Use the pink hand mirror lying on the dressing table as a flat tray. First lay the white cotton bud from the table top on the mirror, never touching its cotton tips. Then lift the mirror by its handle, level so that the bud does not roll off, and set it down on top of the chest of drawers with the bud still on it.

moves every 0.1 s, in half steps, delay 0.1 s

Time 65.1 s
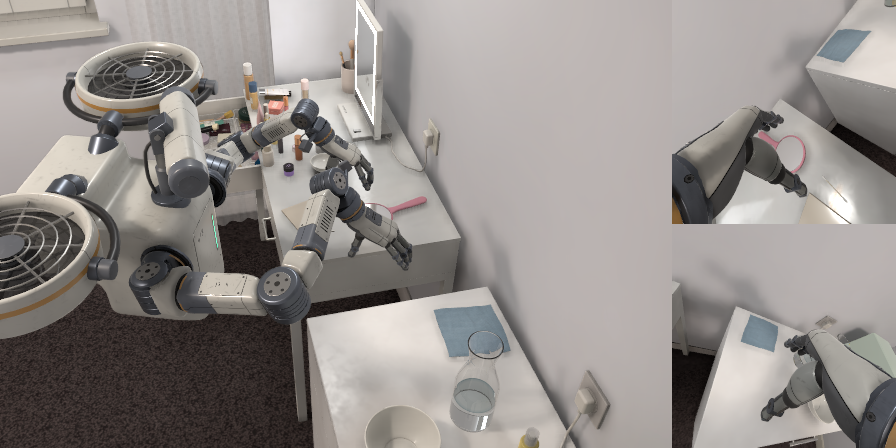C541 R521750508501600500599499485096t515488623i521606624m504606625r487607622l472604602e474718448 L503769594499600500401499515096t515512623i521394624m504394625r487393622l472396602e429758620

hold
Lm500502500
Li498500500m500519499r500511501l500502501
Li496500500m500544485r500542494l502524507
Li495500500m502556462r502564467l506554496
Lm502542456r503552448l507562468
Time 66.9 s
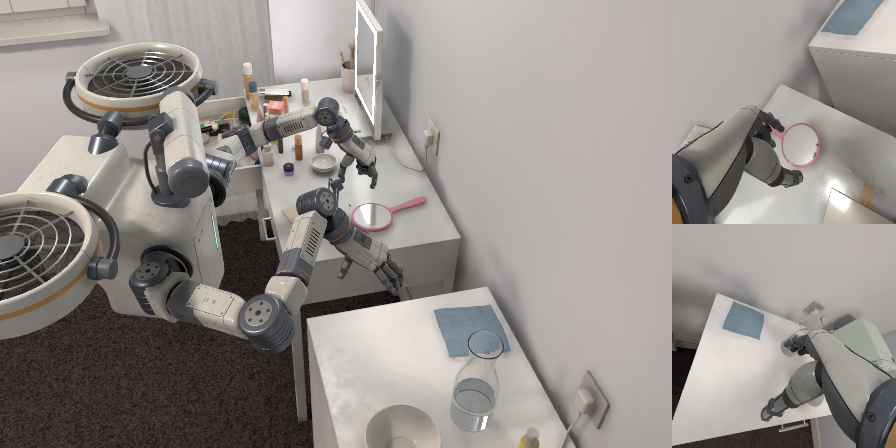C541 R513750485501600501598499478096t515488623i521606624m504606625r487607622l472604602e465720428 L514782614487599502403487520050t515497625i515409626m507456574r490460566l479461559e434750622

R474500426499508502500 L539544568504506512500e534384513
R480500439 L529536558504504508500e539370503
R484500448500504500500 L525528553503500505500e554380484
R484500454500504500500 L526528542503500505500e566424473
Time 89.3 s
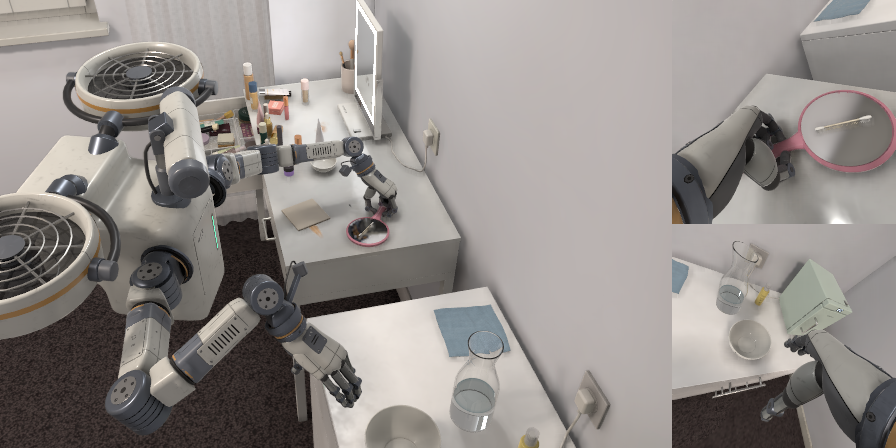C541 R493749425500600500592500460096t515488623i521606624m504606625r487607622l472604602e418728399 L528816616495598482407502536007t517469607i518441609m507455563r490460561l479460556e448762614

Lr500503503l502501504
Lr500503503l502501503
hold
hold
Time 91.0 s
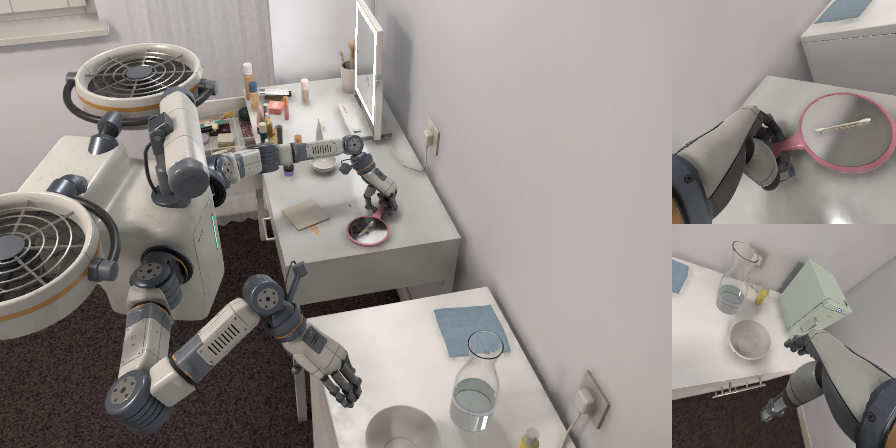C541 R493749425500600500592500460096t515488623i521606624m504606625r487607622l472604602e418728399 L528815616495598483407502536007t517469607i518441609m507455563r491468572l480465566e447761615

Lr500502503
Ll501501503
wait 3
Lr500500506l501500505
hold
Lr500500506l501500505
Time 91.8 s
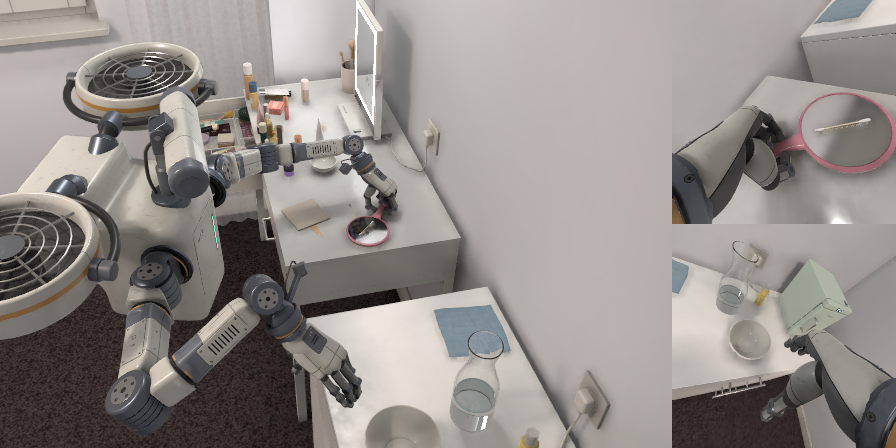C541 R493749425500600500592500460096t515488623i521606624m504606625r487607622l472604602e418728399 L529815616495598483407502536007t517469607i518441609m507455563r491469578l481466571e447761615

Lr500500505l501500504
Lr500499506l501500504
Lr500498507l501500504
hold
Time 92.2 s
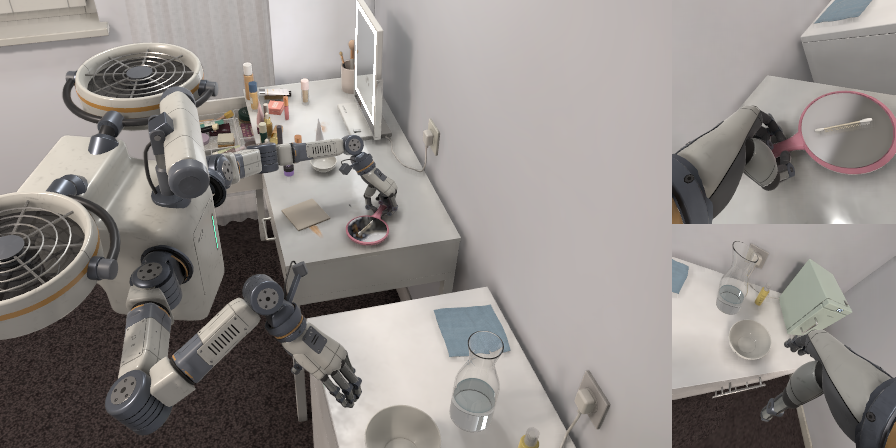C541 R493749425500600500592500460096t515488623i521606624m504606625r487607622l472604602e418728399 L529815616495598483407502536007t516469607i518441609m507455563r491469583l481466576e447761615

hold
hold
Lr500502498l501500504
Lr500502498
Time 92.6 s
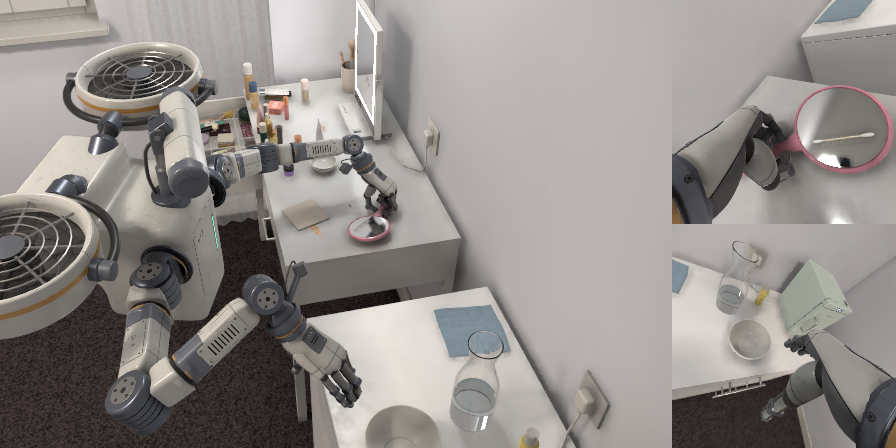C541 R493749425500600500592500460096t515488623i521606624m504606625r487607622l472604602e418728399 L529814616495598483407501536006t517469607i518441609m507455563r491467587l482466577e447761615

Ll500500504
Ll500499504
hold
hold
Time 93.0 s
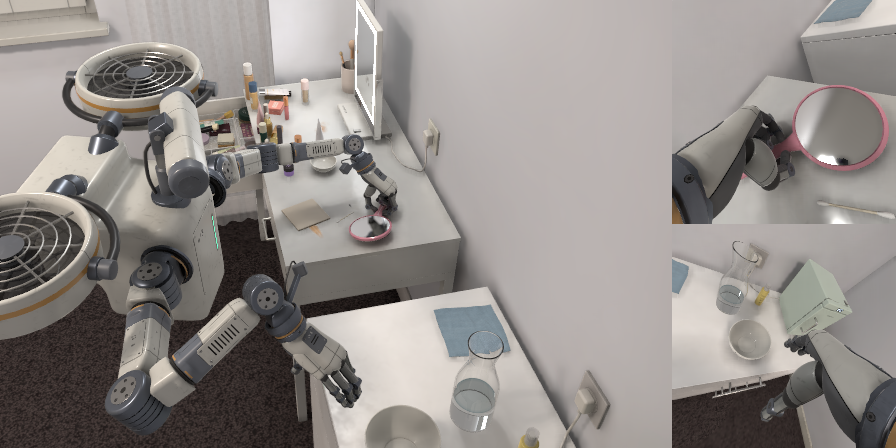C541 R493749425500600500592500460096t515488623i521606624m504606625r487607622l472604602e418728399 L528814616494598483407501537006t517469607i518441609m507455563r491469586l481467582e448761615

hold
hold
hold
hold
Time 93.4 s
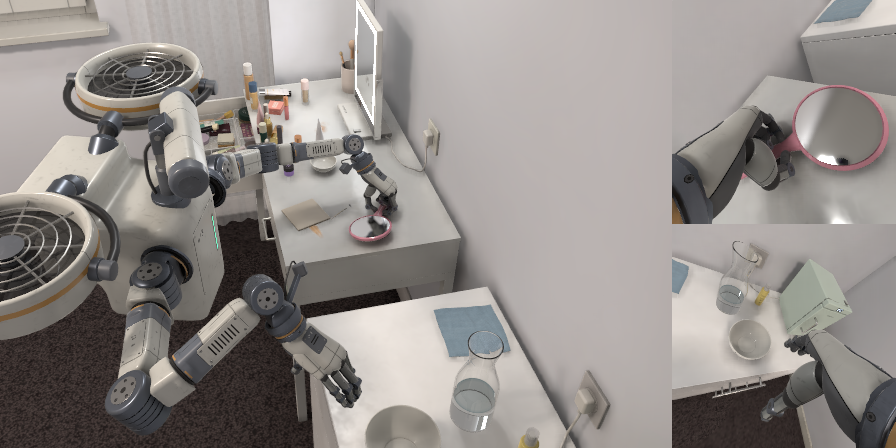C541 R493749425500600500592500460096t515488623i521606624m504606625r487607622l472604602e418728399 L528814616494598483407501536006t517469607i518441609m507455563r491469586l481467582e448761615

L500502500501500503500
L500500500504500508500
L500498500506500515500
L500496500507498517500
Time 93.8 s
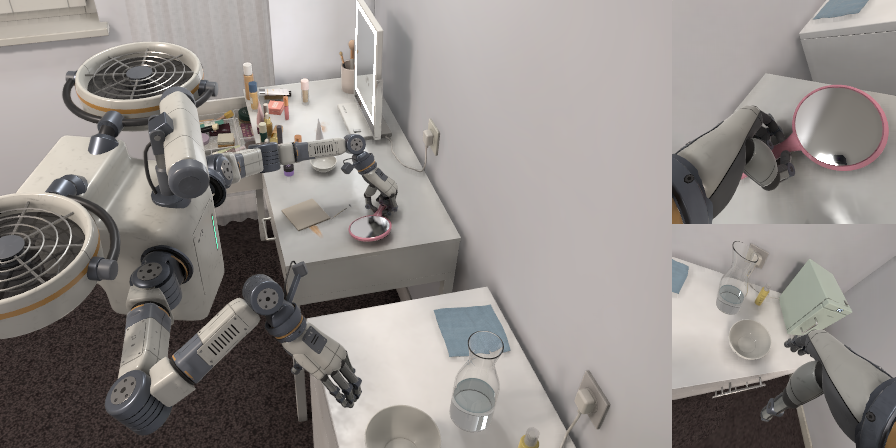C541 R493749425500600500592500460096t515488623i521606624m504606625r487607622l472604602e418728399 L528814616488598485407494537006t517469608i518442609m507455563r491469586l481467582e450760614

L500496500507500517500
L500496500507500517500
L502496501506500513500
L500496500504500508500
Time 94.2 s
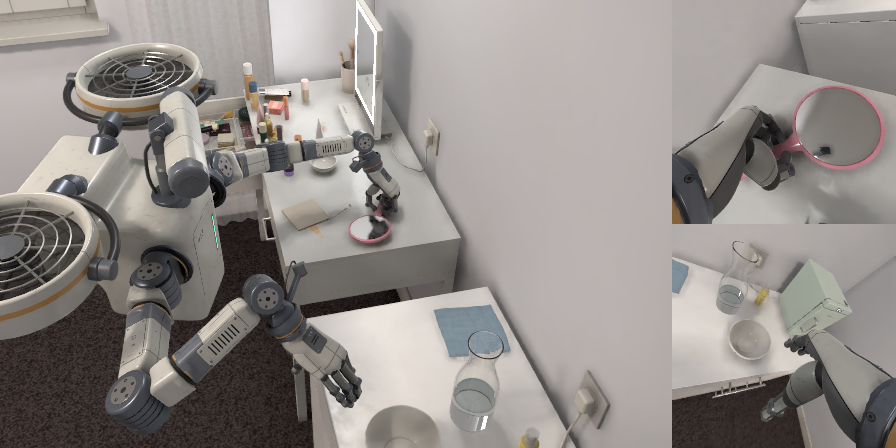C541 R493749425500600500592500460096t515488623i521606624m504606625r487607622l472604602e418728399 L528814616477597490408482536006t517469608i518442609m507455563r491470585l480467582e454759613

L500498500501500504500r499500500
hold
hold
hold
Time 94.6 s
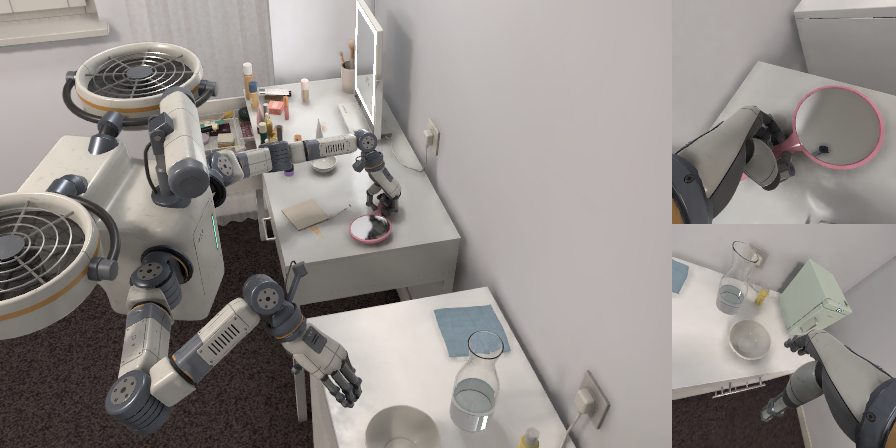C541 R493749425500600500592500460096t515488623i521606624m504606625r487607622l472604602e418728399 L528814616475596491409479535006t517469609i519442609m507455563r491470584l480467583e456758612

L502498507
L503498516
L506500521
L506502521
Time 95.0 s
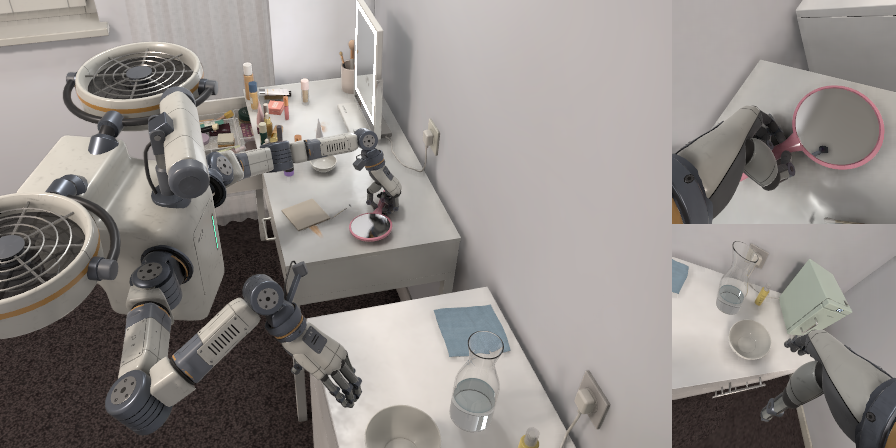C541 R493749425500600500592500460096t515488623i521606624m504606625r487607622l472604602e418728399 L529814619475596491409479535006t517469609i519442609m507455563r491470584l480467583e458758611

L505502516497498495500
L503504511496496492500
L501506509497496491500
L500506506499496491500
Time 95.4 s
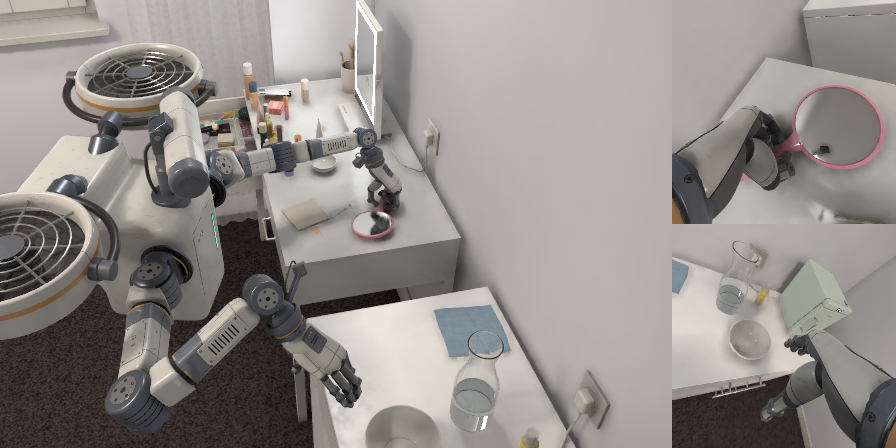C541 R493749425500600500592500460096t515488623i521606624m504606625r487607622l472604602e418728399 L529815622479597489407484534006t517469608i518442609m507455563r490470585l480466583e459758610

Lr501500500
L500502500499498497500
hold
L500502500
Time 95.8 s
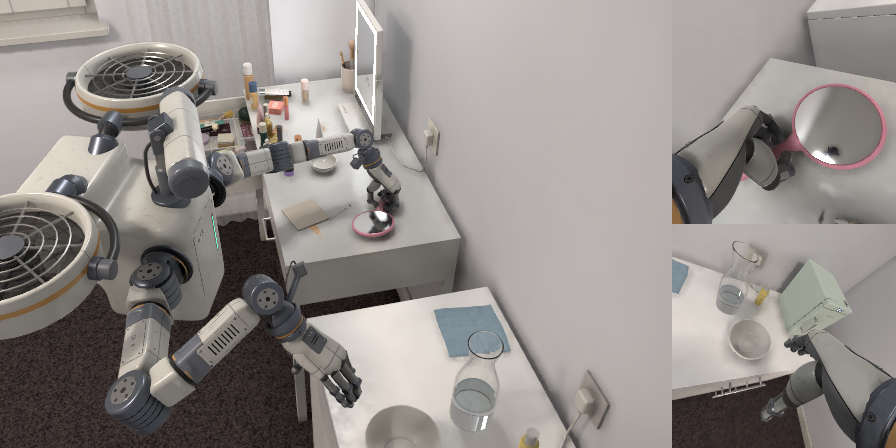C541 R493749425500600500592500460096t515488623i521606624m504606625r487607622l472604602e418728399 L530815622482598488406487532006t517469608i518442609m507455563r492469585l480466583e457758611

Lt501487492i503516490
Lt500495498i501506497l501500500
Lt500501500i500499500l499500500
Lt500503500i500497500l499500500
Lt500506500i500495500
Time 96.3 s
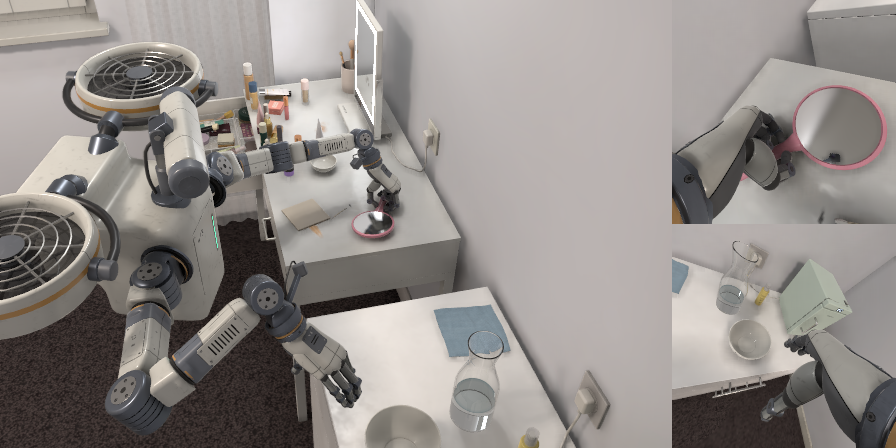C541 R493749425500600500592500460096t515488623i521606624m504606625r487607622l472604602e418728399 L529815622482598488406487532008t517470609i518441610m507455563r492469585l479467583e457759611

Lt499511498i498486498m500501505r500497490l501500490
Lt499507500i498489499m500502507r499496488l501498484
Lt500502499i499494499m500502508r499495488l500497483
Lm500500506r499494492l500496488
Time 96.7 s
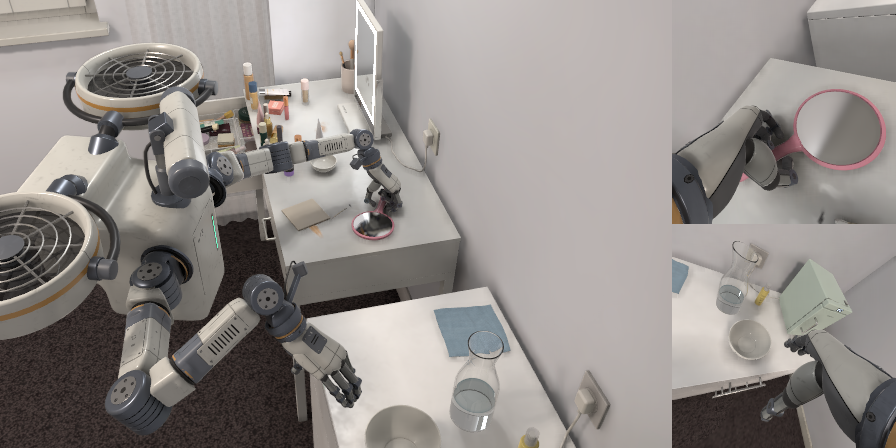C541 R493749425500600500592500460096t515488623i521606624m504606625r487607622l472604602e418728399 L530815622482598488406487533022t516479608i517429608m507457569r491466575l479466570e457759611

Lt500498499r500497496l500497493
Lm500499502r500498497
Lt500499499r500499499
Lr499498497l500499499
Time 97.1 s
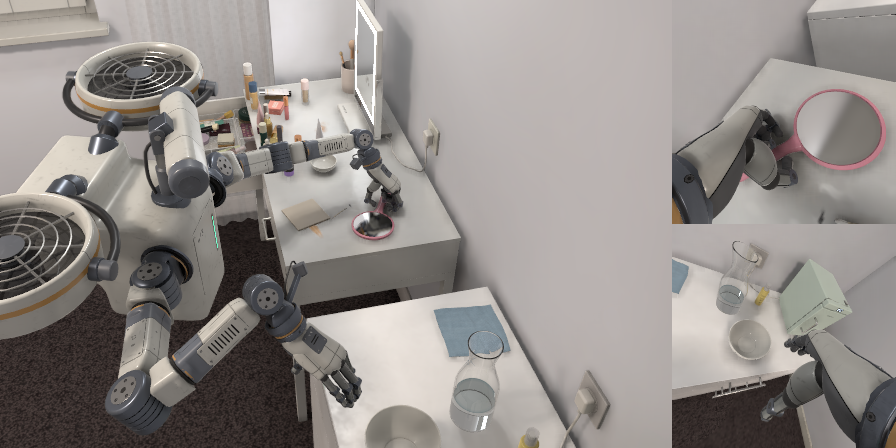C541 R493749425500600500592500460096t515488623i521606624m504606625r487607622l472604602e418728399 L530815622482598488406487533020t516477607i517429608m507456573r491462568l479462561e457759611

L500490500m500500501r500499499
L500478500r500499499
L496468499501502498500
L490464499504506495500
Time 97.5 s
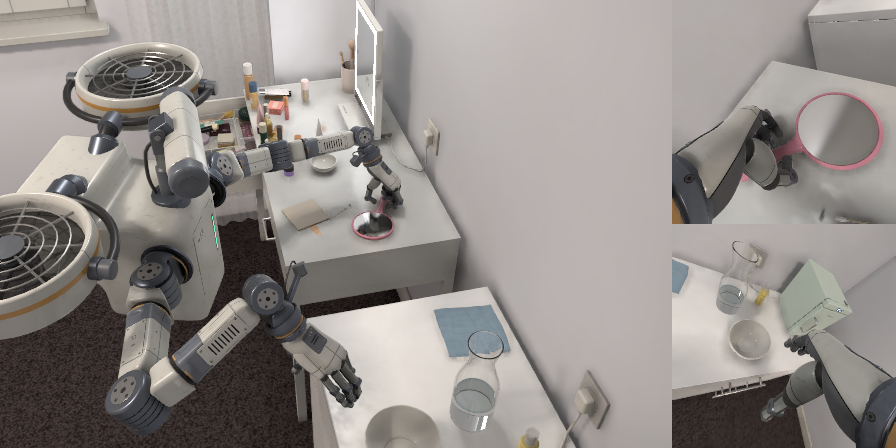C541 R493749425500600500592500460096t515488623i521606624m504606625r487607622l472604602e418728399 L529811622483598488406488533019t517477606i517429608m507456574r490461567l479461560e455757613

L477464499505512491500
L470466496506514487500
L474472496506514489500
L482482496503510492500e468476519
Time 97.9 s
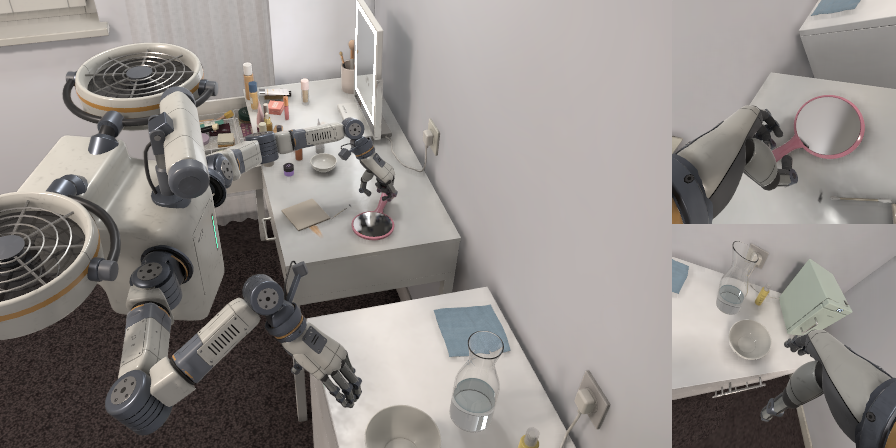C541 R493749425500600500592500460096t515488623i521606624m504606625r487607622l472604602e418728399 L524804622490599494409493541019t517477606i517429608m507456574r490460567l479461560e445754619

L492492497501506496500
L496498499
hold
hold
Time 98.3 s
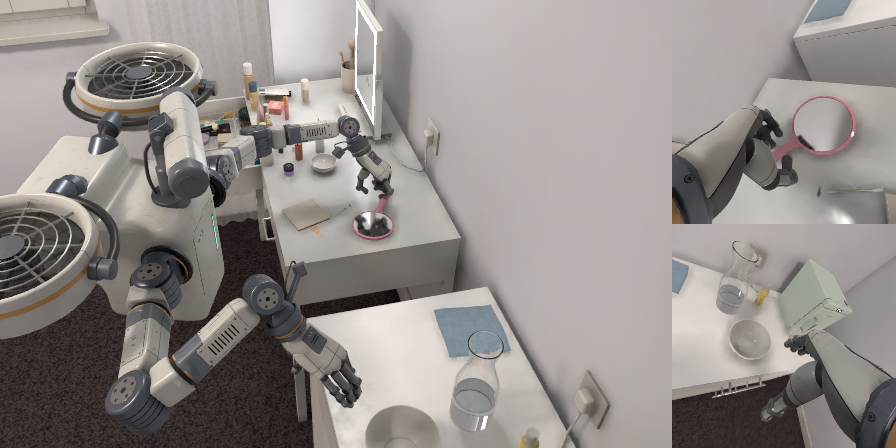C541 R493749425500600500592500460096t515488623i521606624m504606625r487607622l472604602e418728399 L523803621491599495410494544019t517477606i517429608m507456574r490460567l479461560e443752620

L488502498501504498500t500495500i500505500
L474502496501510496500
L462502494501514496500t501496500i501505500e461494510
L455502489502518494500t501498500i501505500e458514505
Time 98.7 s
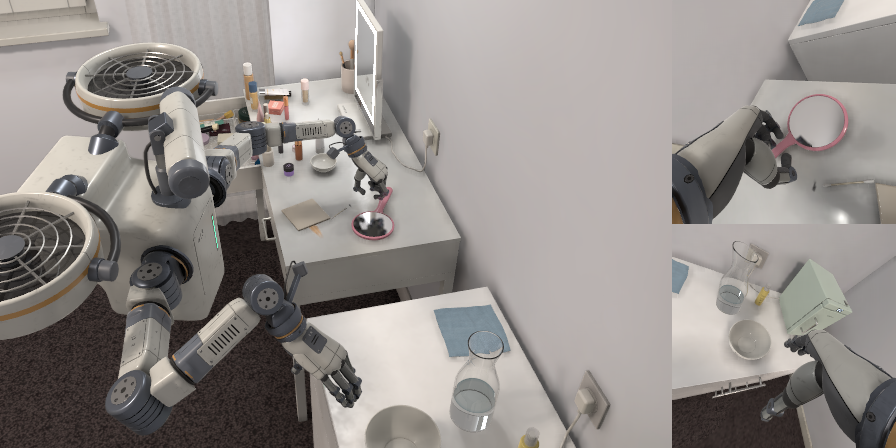C541 R493749425500600500592500460096t515488623i521606624m504606625r487607622l472604602e418728399 L519803621493600496412496548013t517473606i517433608m507456574r490460567l479461560e440750621

L449504489502520494500
L434508490502524494500t500498500
L423512489503526492500t500497500
L437524494504522495500t500498500
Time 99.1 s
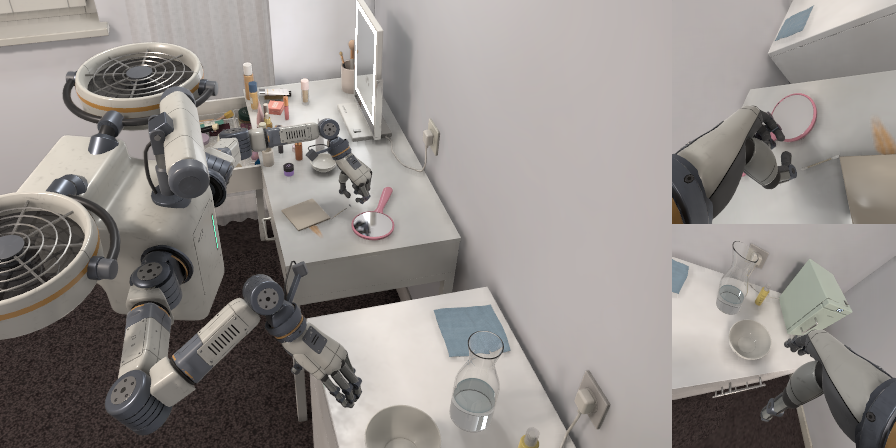C541 R493749425500600500592500460096t515488623i521606624m504606625r487607622l472604602e418728399 L504804619499600499423500563008t518470606i518438608m507456574r490460567l479461560e425758621

L460536495503514497500t500499499i500503498m500500499r500499499l500500499
L482538498501508498500t500499500i499500500m499500500
L494530500
L500516500i500499501
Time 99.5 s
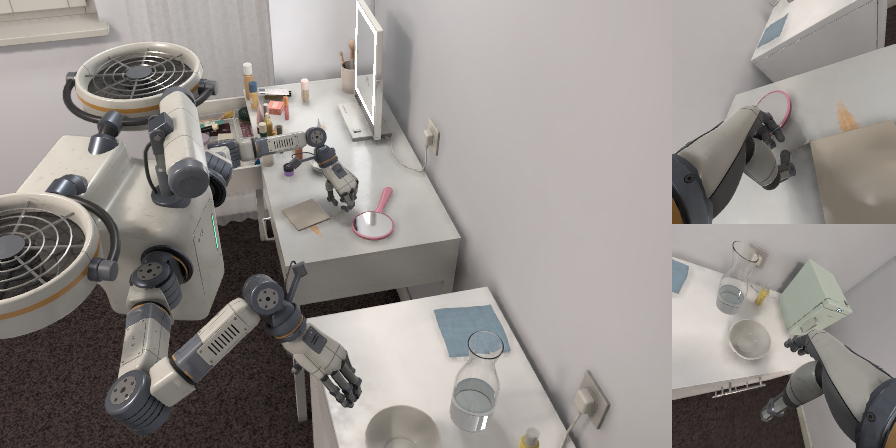C541 R493749425500600500592500460096t515488623i521606624m504606625r487607622l472604602e418728399 L499811618501600500427500569006t518469606i518439607m506457574r490460566l479461559e421762619

hold
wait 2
L502500501
L502504501
L502508501499498502500
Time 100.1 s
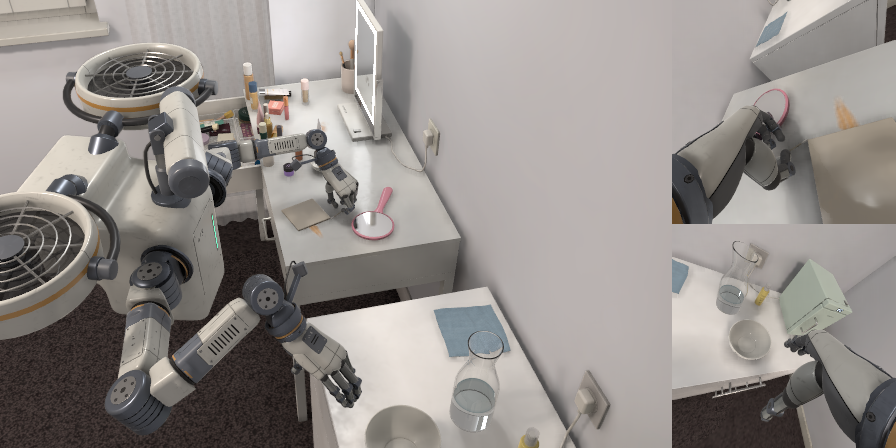C541 R493749425500600500592500460096t515488623i521606624m504606625r487607622l472604602e418728399 L499812618500600500427500569006t518468606i518438608m506456574r490460566l479461559e421762619

L500510500
L500510500
L500512500
L500510500
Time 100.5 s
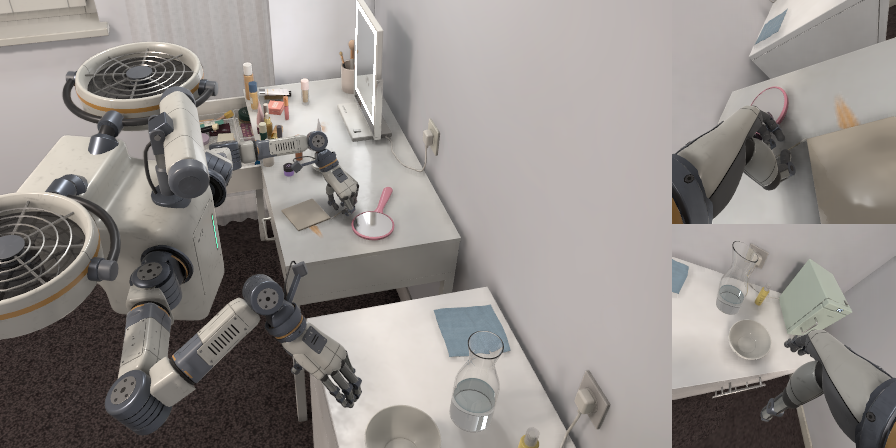C541 R493749425500600500592500460096t515488623i521606624m504606625r487607622l472604602e418728399 L499814618499600499427500568006t518468606i518438608m506456574r490460566l479461559e422763618

L500510500
L500510500
L500510500
L500508500
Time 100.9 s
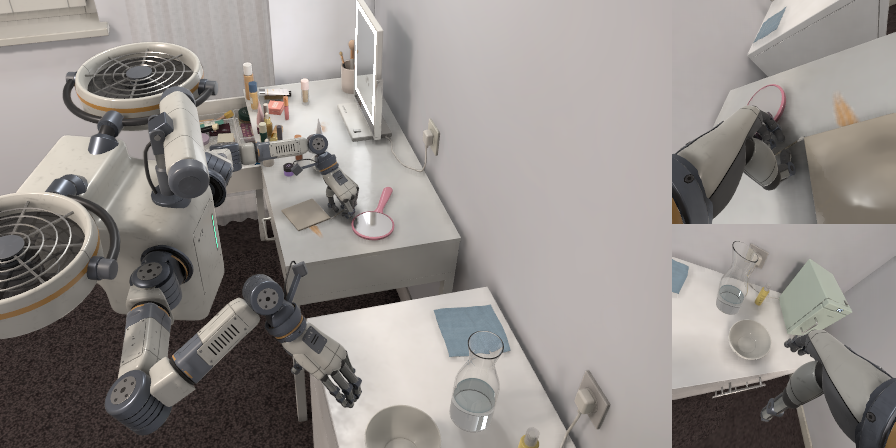C541 R493749425500600500592500460096t515488623i521606624m504606625r487607622l472604602e418728399 L499817618500600499427500568006t518468606i518438608m506456574r490460566l479461559e422763618

L500500500
Li499499501
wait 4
Lt500495500i500504500
hold
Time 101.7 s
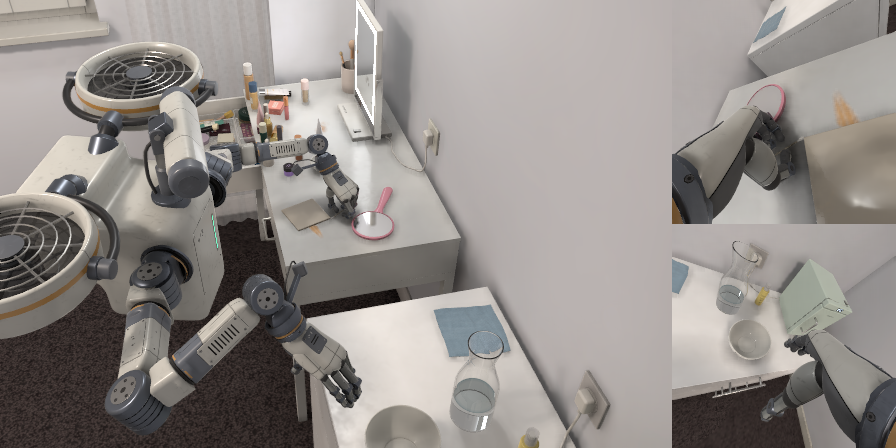C541 R493749425500600500592500460096t515488623i521606624m504606625r487607622l472604602e418728399 L499816618500600499427500568006t518468606i518438608m506456574r490460566l479461559e422763618

Li501505500
Li501505500
Lt500499500i501505500
Lt500499500i500505500
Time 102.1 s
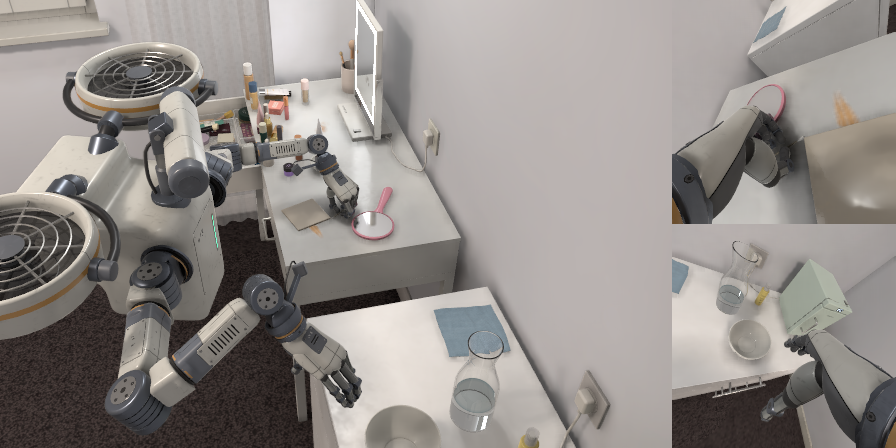C541 R493749425500600500592500460096t515488623i521606624m504606625r487607622l472604602e418728399 L499816618500600499427500568000t518463606i519443608m506457574r490460566l479461559e422763618

Lt500504500i500505500
Lt500500499i500502499m500500499
Lt500497498i500503498m501500497r500500497l500499498
Ll501500497
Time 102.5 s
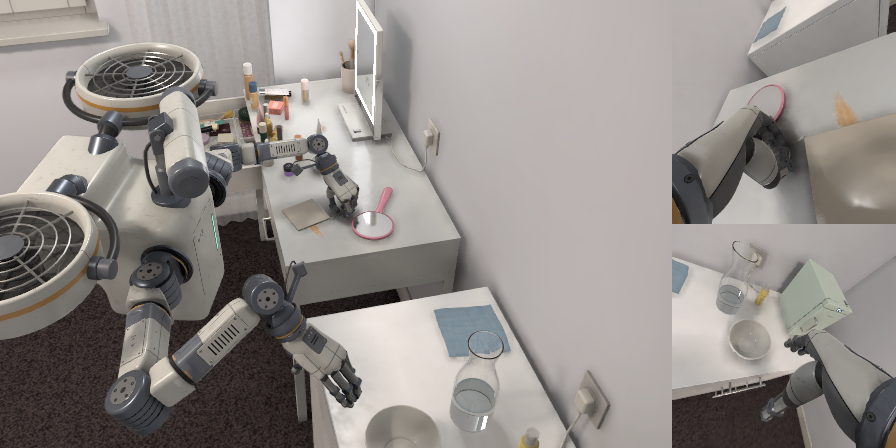C541 R493749425500600500592500460096t515488623i521606624m504606625r487607622l472604602e418728399 L499816618500600499427500568000t518464606i519448607m506457573r490460566l479461559e422763618

Li500502499m500500497l501500497
L500500500m500500497r500500497l501499498
Li500502499m500500497l500500498
L500498500t500497499m500500497r500500497l500500498
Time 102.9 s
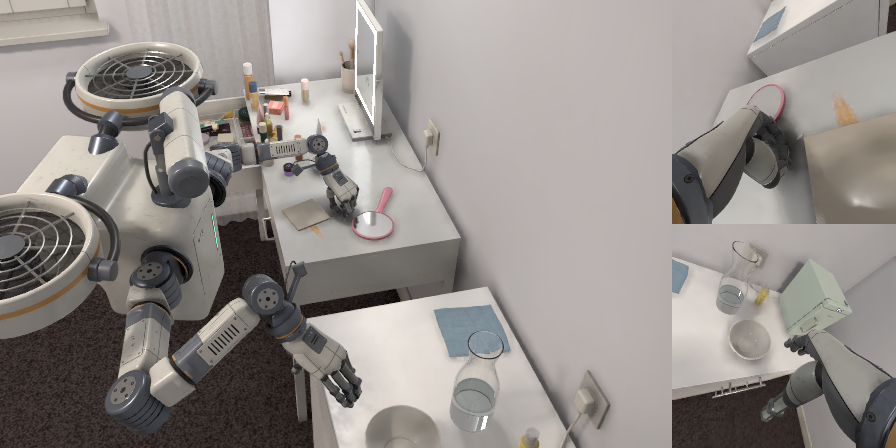C541 R493749425500600500592500460096t515488623i521606624m504606625r487607622l472604602e418728399 L499817618500600499427500568000t518461605i519449607m506457570r491460562l479461556e422763618

L500488500m500500497r499500497l500500498
L500478500m500500497l500499498
L501470498i501503499m500499498r500499498
L504464495500496500500
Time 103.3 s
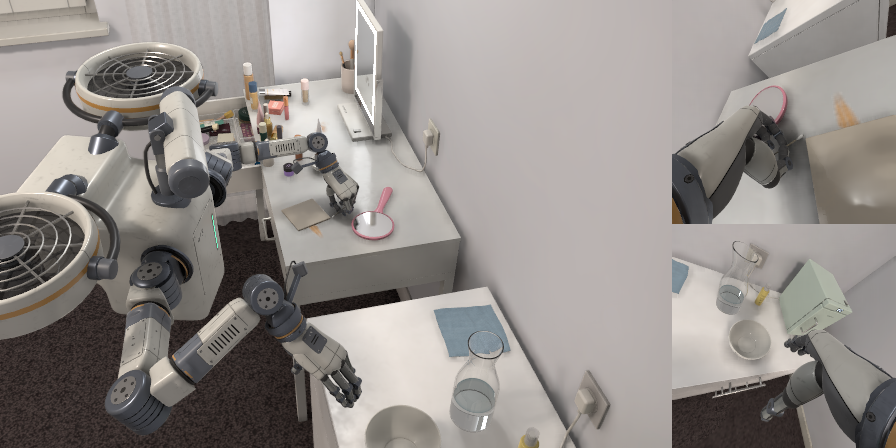C541 R493749425500600500592500460096t515488623i521606624m504606625r487607622l472604602e418728399 L499813618500600500427500568000t517461605i519449607m507456566r490460559l479460553e421762619

L519466487500488500500
L537472477500478500500m500500499r499499499l500499499
L551482467500470500500
L557494462500466500500
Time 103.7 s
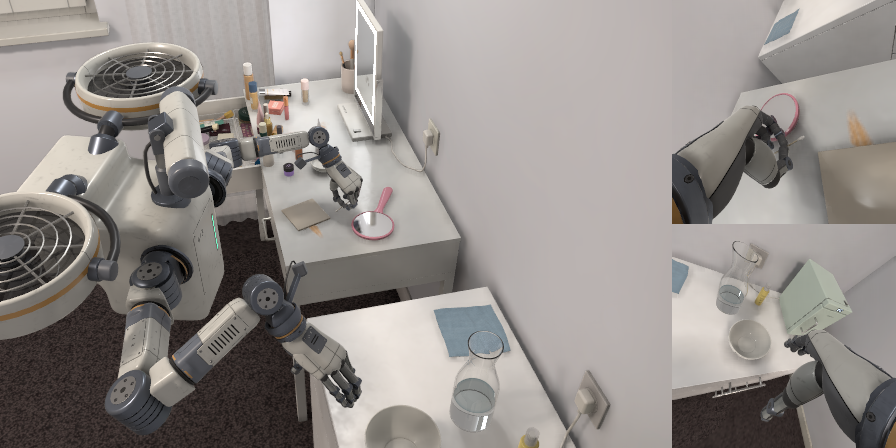C541 R493749425500600500592500460096t515488623i521606624m504606625r487607622l472604602e418728399 L505807615500600500419500559000t517461605i520449607m507456565r490459558l478459552e423760620

L559498461501464498500
L557498462501464498500
L551506467501468498500
L545516473499472497500e535484503
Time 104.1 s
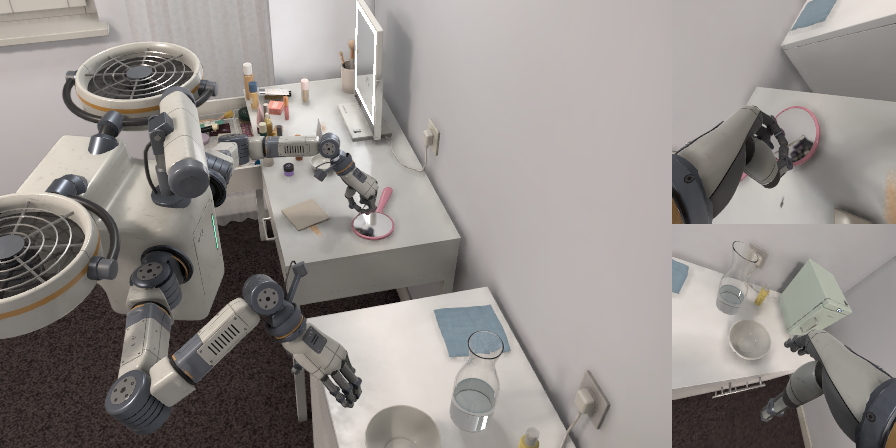C541 R493749425500600500592500460096t515488623i521606624m504606625r487607622l472604602e418728399 L517806606500600501407499536000t517461605i520449607m507456564r490458557l478459552e431757621

L527526484498484499500
L508530494500494500500
L501524498
L500516500
